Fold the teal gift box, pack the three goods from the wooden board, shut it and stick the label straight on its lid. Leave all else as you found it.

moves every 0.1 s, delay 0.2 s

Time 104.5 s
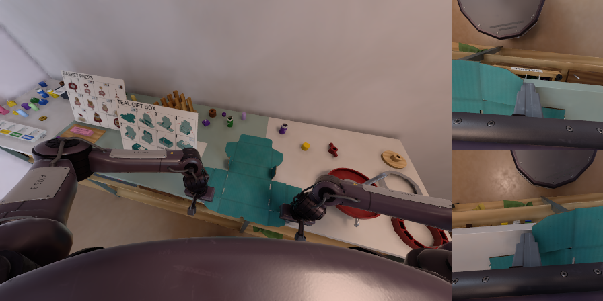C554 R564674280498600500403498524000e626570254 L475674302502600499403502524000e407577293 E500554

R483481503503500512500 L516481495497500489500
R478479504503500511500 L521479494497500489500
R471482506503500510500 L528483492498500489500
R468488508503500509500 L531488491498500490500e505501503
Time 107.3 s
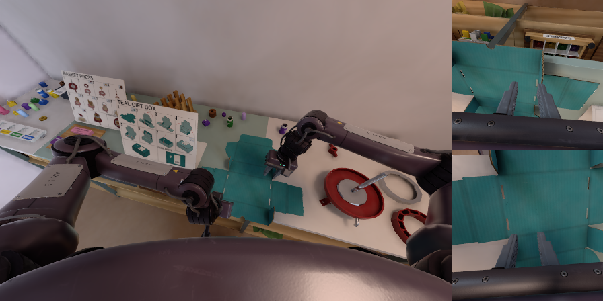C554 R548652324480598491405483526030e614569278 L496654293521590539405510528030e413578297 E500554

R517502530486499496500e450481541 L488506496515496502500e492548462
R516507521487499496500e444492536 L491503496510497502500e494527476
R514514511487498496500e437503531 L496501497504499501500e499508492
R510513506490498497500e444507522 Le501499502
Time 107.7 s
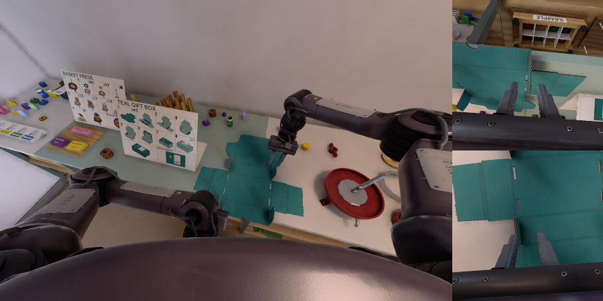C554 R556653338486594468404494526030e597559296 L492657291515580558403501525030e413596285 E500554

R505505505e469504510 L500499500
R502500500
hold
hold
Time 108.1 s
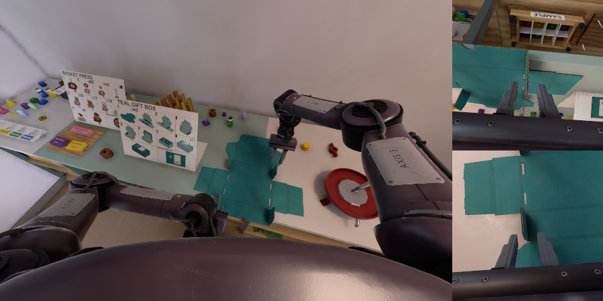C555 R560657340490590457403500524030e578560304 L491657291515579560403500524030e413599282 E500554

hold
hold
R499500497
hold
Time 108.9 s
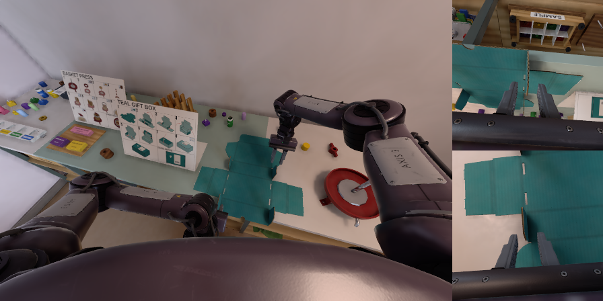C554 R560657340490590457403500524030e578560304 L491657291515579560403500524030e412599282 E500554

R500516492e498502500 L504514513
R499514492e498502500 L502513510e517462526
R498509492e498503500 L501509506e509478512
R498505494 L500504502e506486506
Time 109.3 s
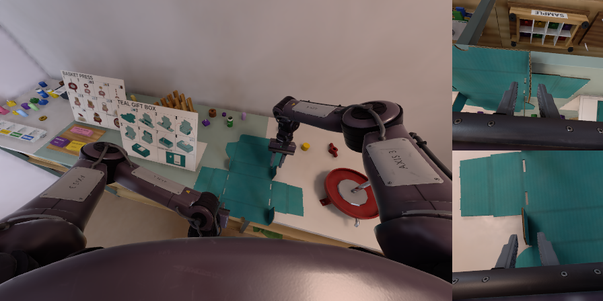C555 R560663338490590457403500524030e578560304 L493663296515578560403499524030e421585296 E500554

L500501500e504491504
Le503494502
hold
R500499498500500500470 L500499499500499500470
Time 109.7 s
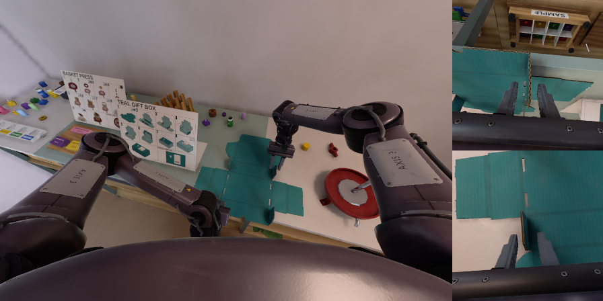C554 R560665337490590457403500524030e579561304 L493665297515579560403500524030e423579300 E500554

hold
L500499499500500500500
L500499499
hold
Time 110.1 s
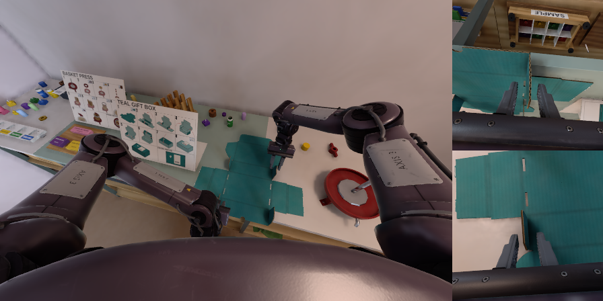C554 R560665337490590457403500524021e579561304 L493665297514579560403500524025e423580299 E500554

hold
hold
hold
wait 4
R500497495506500498500 L501498501493500502500
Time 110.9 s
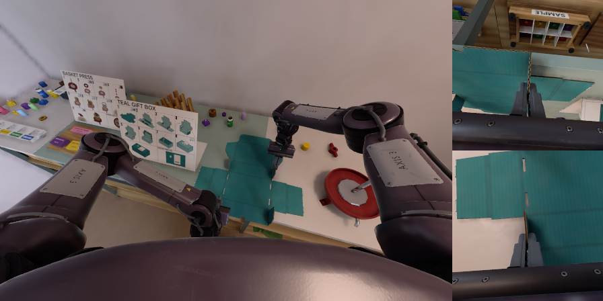C554 R560665337489590457403500524002e579561304 L493665297515579560403500524002e423579300 E500554

R500495493513500496500 L501497503487500503500e479511487
R499495491517500496500 L501497505484500504500e487505493
R498495491517500496500 L501497506483500505500e499496502
R498495491517499497500 L501498507483499505500
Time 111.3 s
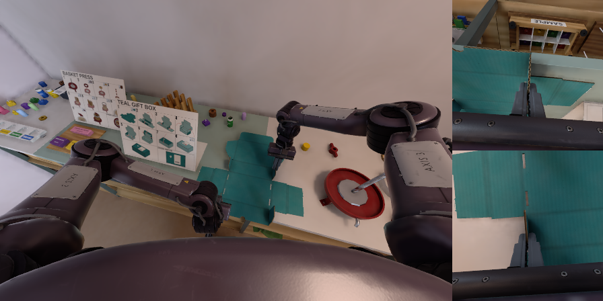C554 R560664335494596473403501524002e594556298 L494664299512588546403500525002e418582297 E500554

R497495491517499497500 L501498508483499504500
R497496490518499496500 L501499509483499504500e508487508
R496497490517499496500e519502484 L501500509483499504500e513482511
R496498489517499496500e516508484 L502501509483499504500e515483511
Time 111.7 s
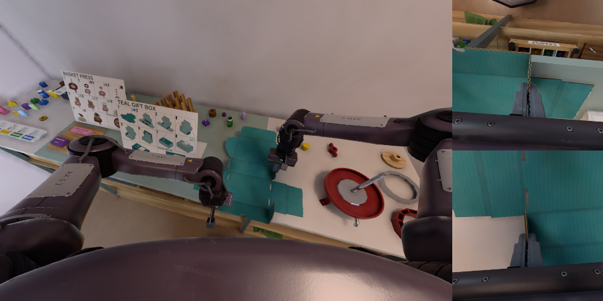C554 R559662332499600496403500525002e603554292 L494663302506597524403499525002e419580298 E500554

R496499490516499496500e513508487 L502501509483499504500e517484510
R497499492511499498500 L502502510484499504500e521484510
R498500494505499499500 L502503510485499504500e524486509
R497500495504498499500 L502505510485498504500e526489507
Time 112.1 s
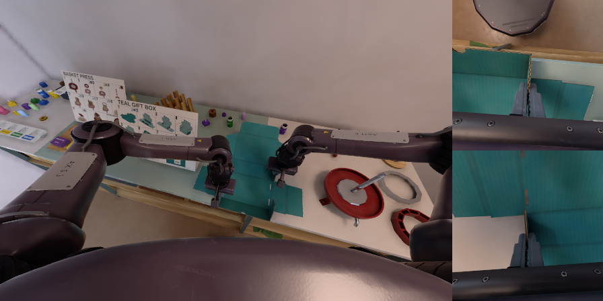C554 R558661329506597523403500525002e611556285 L495663305499600496403500525002e426572303 E500554

R497501495506498498500 L502506509485498504500e529492505
R497501494507499498500 L502508508485499504500e534494503
R497502493507499498500 L501509508486499504500e541497502
R497502493507499498500e504510494 L501510508487499504500e544502498
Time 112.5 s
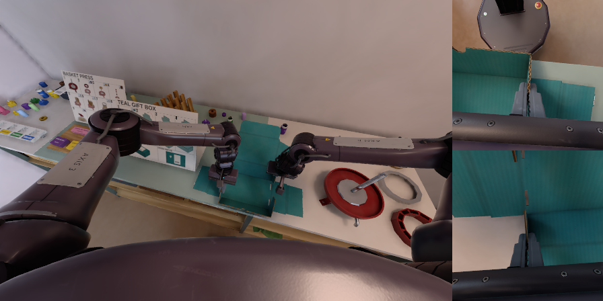C554 R557660327508594532403500525002e613556283 L496663309492595469403500525002e437567307 E500554

R497503493507499498500e505513492 L502512508490500503500e543510494
R497503494507499498500e504511494 L502513508498500501500e525512495
R498503495505499498500e504510495 L502515507504500499500
R498503495504499499500e503507494 L501517506506499499500
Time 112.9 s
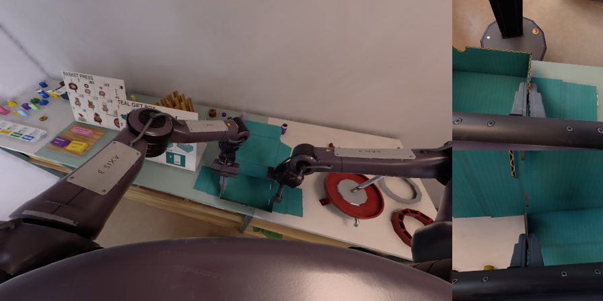C554 R557660325511589544403500525002e614560280 L497664313487586450403500525003e455566306 E500554

R498503495503499499500e502507495 L501518505506499499500
R498503495504499499500e502507495 L501518503506500499500
R498504495506499498500e502507495 L500517502507500499500
R497505494509499497500e500504499 L499514500509500499500
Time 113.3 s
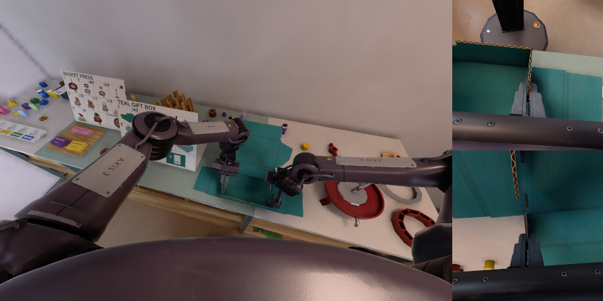C554 R556660324512585551403499525002e616563277 L498668316489588454403500524003e458568305 E500554

R496507492511499497500 L499511498510500498500
R496508491510500497500 L498509499512500498500
R498510490506500498500e485493522 L498508499513501497500
R499512490 L498507499513501497500
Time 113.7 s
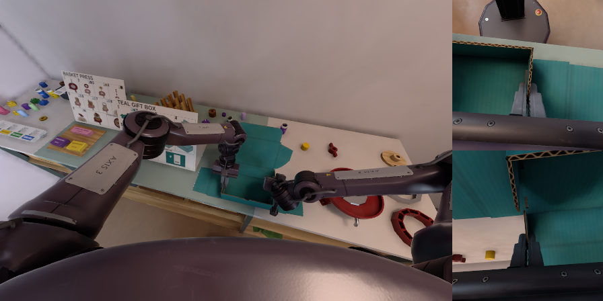C554 R555661321516574565403499524002e616564278 L498671317491593464403500524003e452568306 E500554

R499514489498499500500 L498507499513500498500
R499516489 L498508499513500498500
R499516490 L498508499512501497500
R499515493e500510498 L498508498508501498500
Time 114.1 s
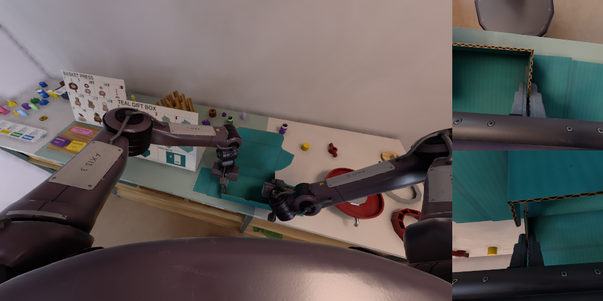C554 R555663318518570569403499525003e609561286 L499671318495598480403500524003e443567307 E500554

R500513495e505511493 L498508497504500500500
R501511497e506510492
Re505506494
hold
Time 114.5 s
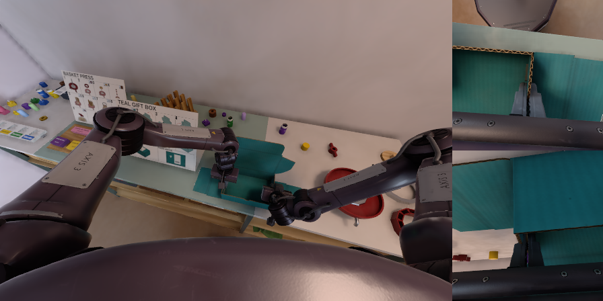C554 R554666316517571569403499525002e607563288 L499671318498599488403500524002e439566307 E500554

hold
R501506500498499500507
Re508508490
Re511513486
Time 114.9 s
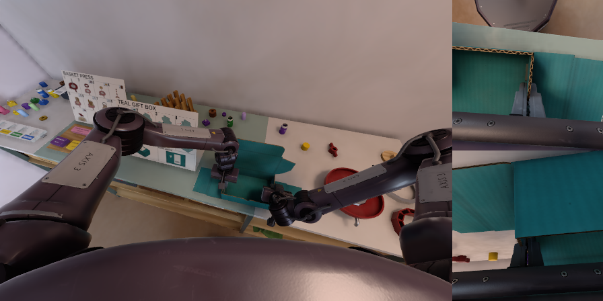C554 R554666315517571568403500525002e607563288 L499671318498599488403500523002e439566307 E500554

Re511515485
R501504501499499500507e510515485
Re508516485
Re507516485
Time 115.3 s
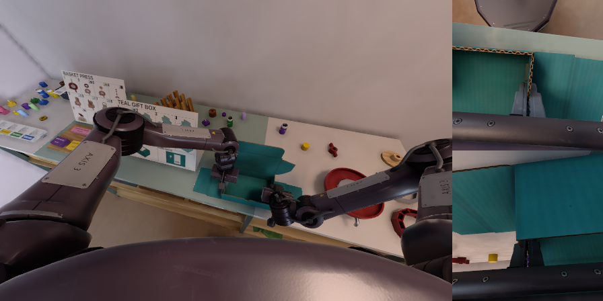C554 R554667315516572567403499524003e611568283 L499671318498599488403500523002e439566307 E500554

Re508521481
Re511527475
Re513534468
Re515540461
Re516543458
Re516543458
Re516543458
Re516543459
Re515542459
Re515542459
Re515542459
Re515542460
Re515541460
Re515541460
Re515541461
Re515540461
Re515540462
Re515539462
Re514539463
R501503501501499499500e512537467
R500504500503499499500e515574431
R503504496506498498500e506588401
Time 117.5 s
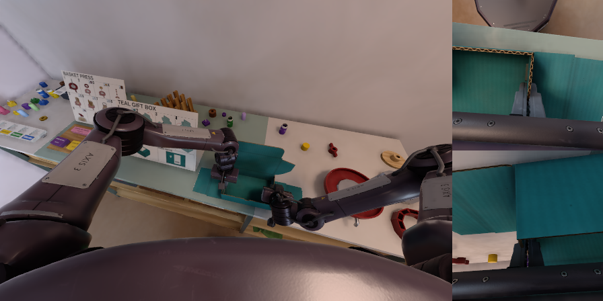C554 R554667315516572567403499524003e611568282 L499672318498599488403500523002e439566307 E500554

R505504495508498496507e493589369
R509505495508499495507e483575370
R517505494507500493507
R525505494505501492507
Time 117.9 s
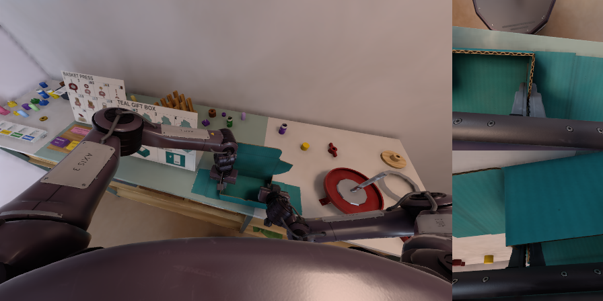C554 R549667316513571569403495523006e613591262 L497672317497599488403500525003e437566307 E500554

hold
R515506495502500495507
L503504501502499500500
hold
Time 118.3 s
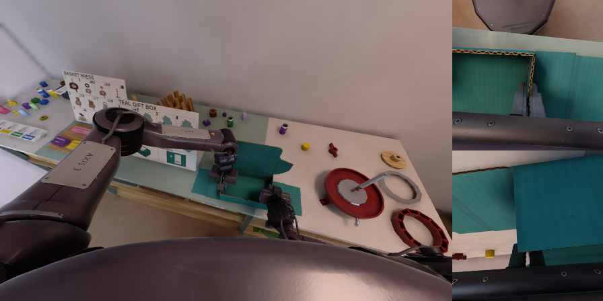C554 R554667315517566573403499523005e611604236 L498672318497599488403500525002e440567308 E500554

hold
hold
R500506498
R500507497499500500507
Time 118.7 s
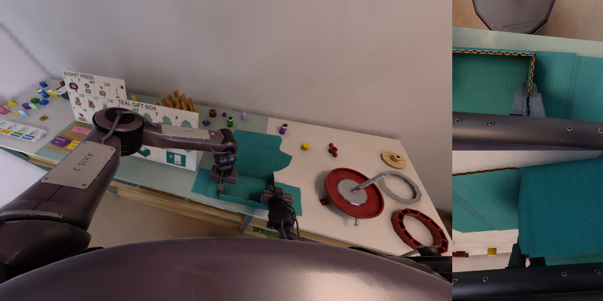C554 R554667315517565574403499523005e611604235 L498672317497599488403500525002e439566307 E500554

hold
R501507497499500499500
hold
hold
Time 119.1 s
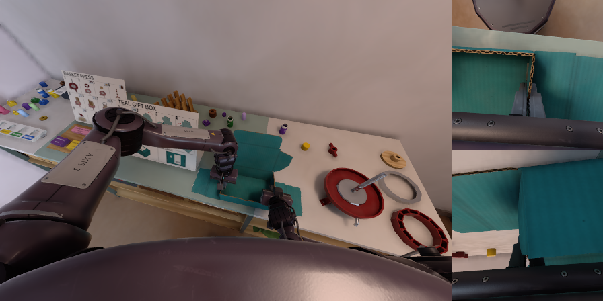C554 R554668315517565574403499523004e611604235 L498672318497599489403500525002e439566307 E500554

R501508496
R501509496
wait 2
L501502499501500500524
L500499500
R501509496 L499494504505498499500
L499488509510497498500
L500488515514498497500
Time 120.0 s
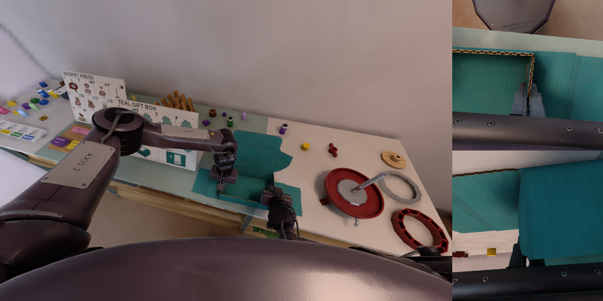C554 R554668314517565574403499523004e610604235 L498672317497599488403500526007e438566307 E500554

L502490519516499497500
L504491522517499496500e492492500
L505491521517500496500e495492500
L503494512511500498500
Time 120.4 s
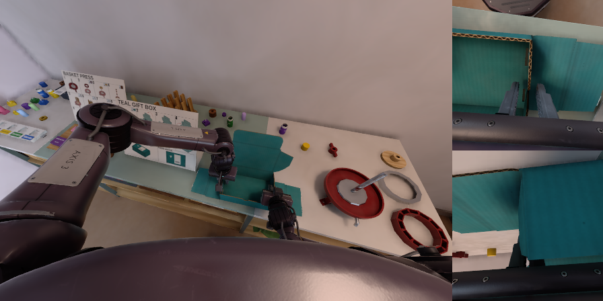C554 R554668314517565574403499523004e610604235 L498667324501600508403500522026e433563307 E500554

L501498504
hold
L500500499500500500474
hold
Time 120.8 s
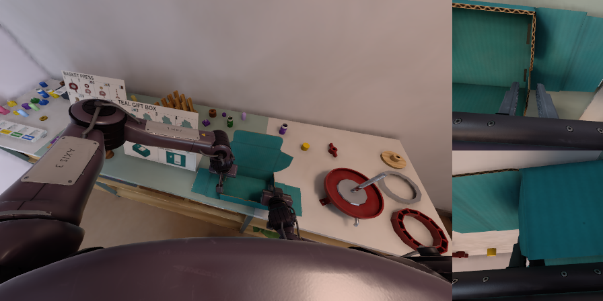C554 R554668314517565574403499523004e610604235 L499665330505597524402500522026e431561307 E500554

hold
hold
hold
hold
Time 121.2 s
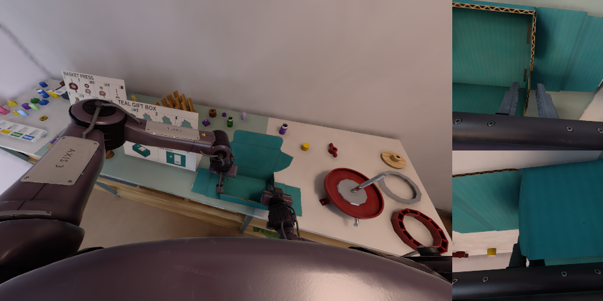C554 R554668314517565574403499523004e610604235 L499665330505597524402500522026e431561307 E500554

hold
hold
hold
hold
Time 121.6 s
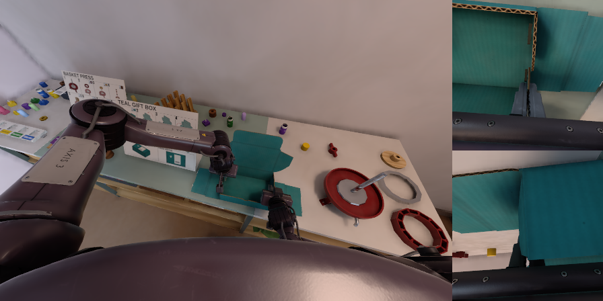C554 R554668314517565574403499523004e610604235 L500665329505597524403500522002e431561307 E500554

L498503499504500499500
L498505498508500498500e492510497
L498506497511500498500e488517495
L499507495512500498500e488520494
L498510495512500497500e488521492
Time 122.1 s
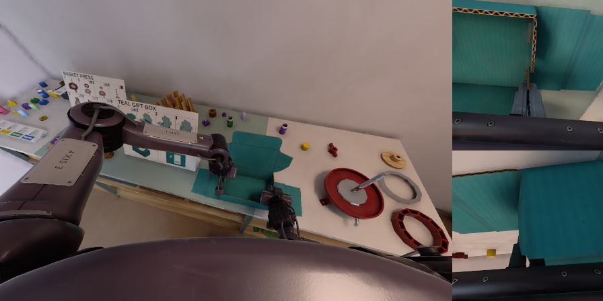C554 R553668314516566573403499522005e610604234 L499666329507595530403500523002e430562307 E500554

L498510495510500498500e488521492
R501508497501500499507 L498509496505500499500e493515494
hold
hold
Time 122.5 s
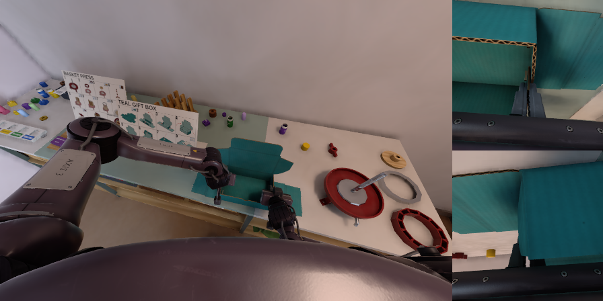C554 R554668315516566573402499522005e611604235 L499667328511588546403500523002e424570304 E500554

hold
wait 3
R501508497500501499490 L499503498499500501516
L500501499500500501500
L500500499500500500500
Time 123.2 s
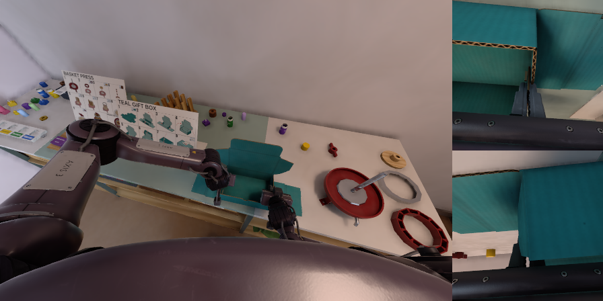C554 R553668315516566574403499522005e610604235 L499667328511588547403500523002e423571304 E500554

R501508497500500499500 L500497498499500500500
L499485492493500502500
L497472487487500503482
L493468487484499504500e499482504
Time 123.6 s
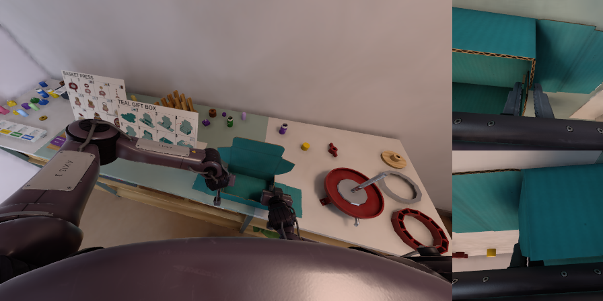C554 R554668314516565574403499522002e611604235 L499666327510589545403500523018e423571303 E500554

L486473489484499504500
L469488495484500504500
R501508497 L453504502483500504500
L447512506484500504500
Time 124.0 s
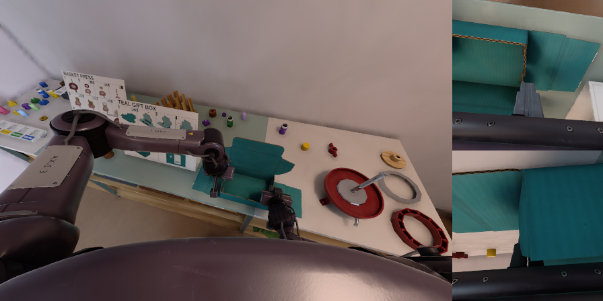C554 R553668314516565574403499523002e610604235 L491655322505598520403500522000e418564303 E500554

L450516506487500503500
L456521507492500502500e481501490
L463525508496500501500
L467528509
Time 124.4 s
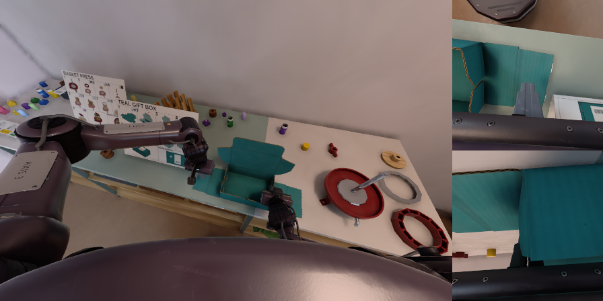C554 R554668314517565574403499523002e611604234 L472661325500600502403500522000e410565299 E500554

L470528508
L482517505
L495504501
hold
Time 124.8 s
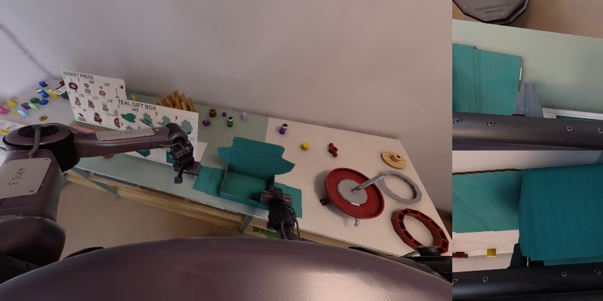C554 R554668314517565574403499523002e611604234 L458672329500600499403500522000e404567295 E500554

hold
hold
hold
L501500500
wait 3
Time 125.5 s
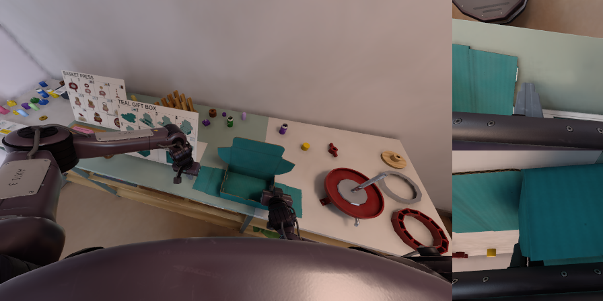C554 R554668314517565574403499523002e611604235 L458672329500600500403500523000e403568295 E500554

L505504506500502500500
L509509512500504500500
L508508509
L505505502
L504502498
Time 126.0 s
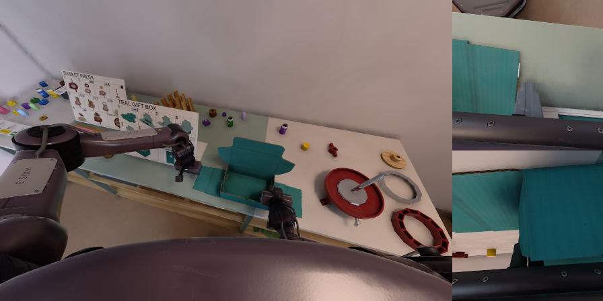C554 R554668314517565574403499523002e611604235 L460675332500600500403500525000e406569296 E500554

L505500497
L506498498
L505497498
L506494498500501500500
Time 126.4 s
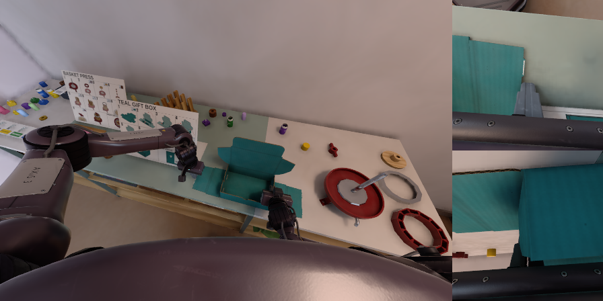C554 R554668314517565574403499523002e611604235 L462676332500600500403500526000e408570297 E500554

L506490498
L507487498e500492502
L508486497
L509485497
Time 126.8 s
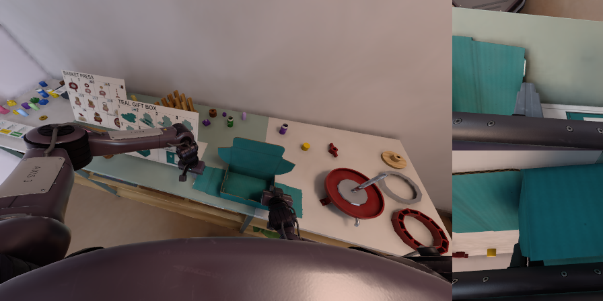C554 R554668314517565574403499523002e611604234 L462674332498600500404499526000e409569297 E500554

L511486497
L513487496
L512488497
L503494499
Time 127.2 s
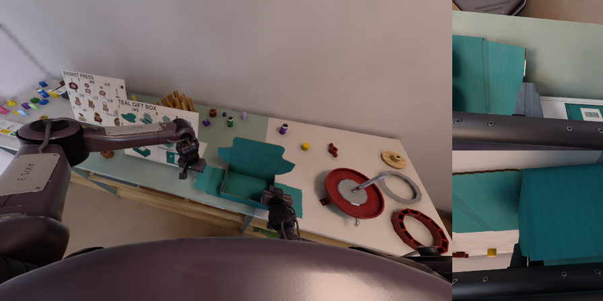C554 R554668314517565574403499523002e611604234 L464668332498600500404498526000e409566298 E500554

L492503502
L487517503
L487528502500500499500
L492523501
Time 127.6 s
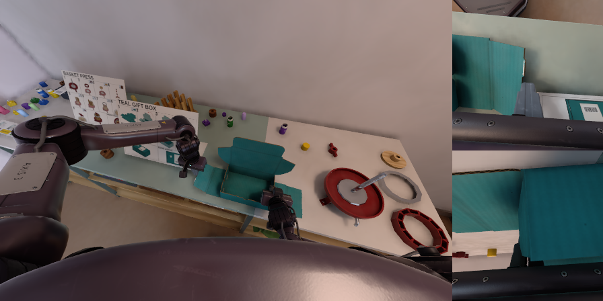C554 R554668314517565574403499523002e610604235 L464666332499600500404499527000e408565298 E500554

L498513500
hold
hold
hold
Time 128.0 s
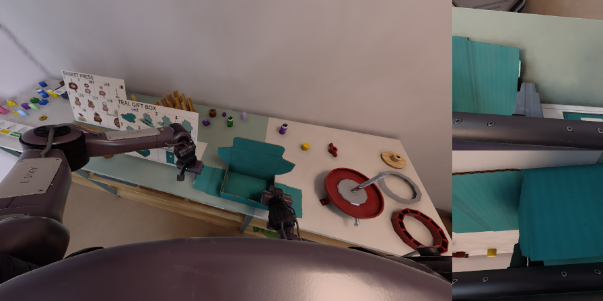C554 R554668314517565574403499523002e611604234 L460675333500600500404500527000e408570297 E500554

L500500500
L501500500
L505500498499500496500e499498500
L510500498498500492500
L511497497496500485500
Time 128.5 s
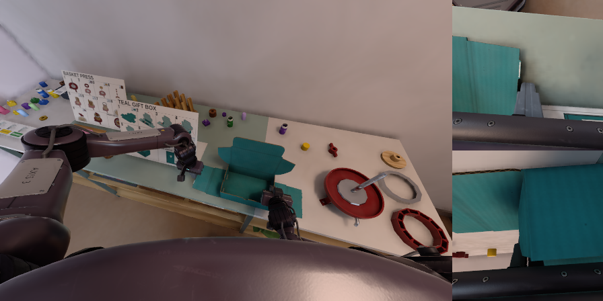C554 R554668314517565574403499523002e611604235 L461676333501600500404501527000e407569297 E500554

L513494496494500478500
L515491495493500475500
L518490495493500475500
L521489495494500476500
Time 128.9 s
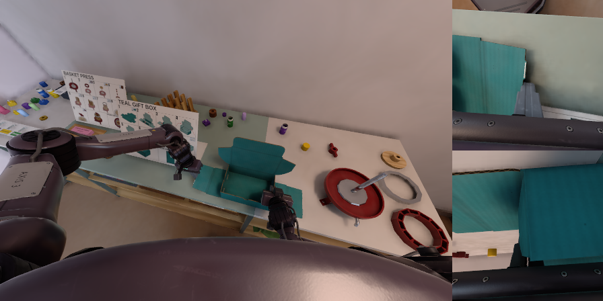C554 R554668314517565574403499523002e611604235 L464675332521598494406521526000e402570293 E500554

L524488494495500479500
R497508498 L523490494496500485500
L519492495498500490500
L515501495499500495500
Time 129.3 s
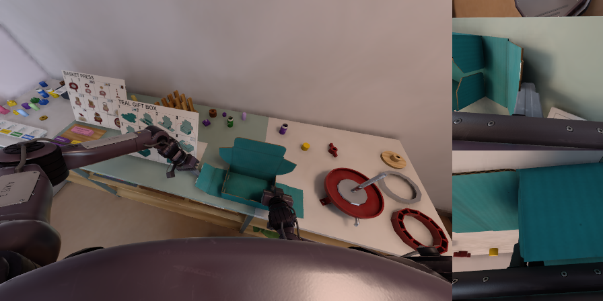C554 R555668314518565574403500524002e611604235 L470670331552584485419554522000e397573288 E500554

L512510496
L513513495
L516516494e511507506
L517516493
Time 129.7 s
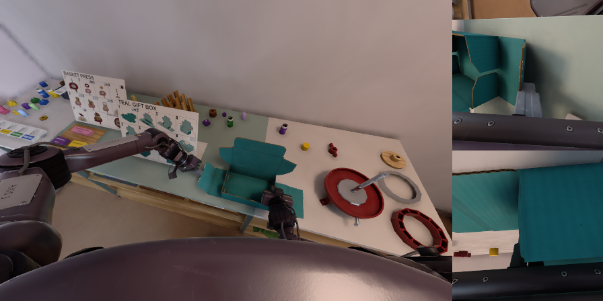C554 R555668314519565574403500524002e611604235 L475669330559579484424561521000e397575287 E500554

L516513493
L518507492
L521501492
L524496491
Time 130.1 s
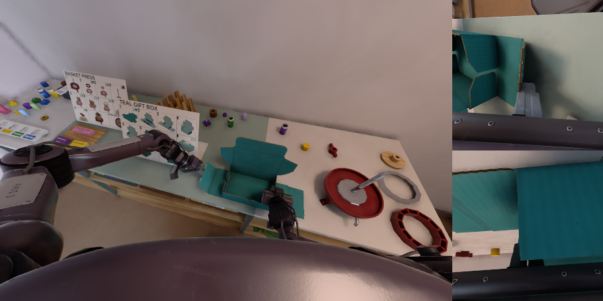C554 R556668315520566573403500526003e611605236 L476671331560579485424562521000e399576289 E500554

L526491490
L518489494
L512488496500500500540
L507492497500500500540
